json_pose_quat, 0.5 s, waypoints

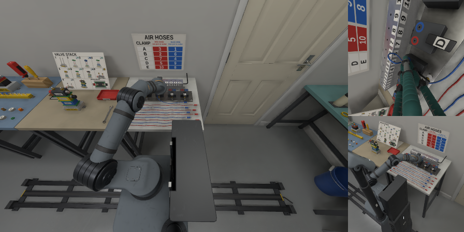R 51 -681 917, 2 -74 -67, -85 34 -40, 15. Base. Head -89 52. Camera -59 94 1543, 1 -62 -79, -100 -1 0
{"arm": {"position": [0.051, -0.681, 0.917], "rotation": [0.190, 0.450, -0.795, 0.359], "gripper": 0.015}, "base": [0.000, 0.000, 0.000], "head": [-1.560, 0.908]}

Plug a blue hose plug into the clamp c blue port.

{"arm": {"position": [0.051, -0.681, 0.918], "rotation": [0.189, 0.450, -0.796, 0.358], "gripper": 0.030}, "head": [-1.559, 0.908]}
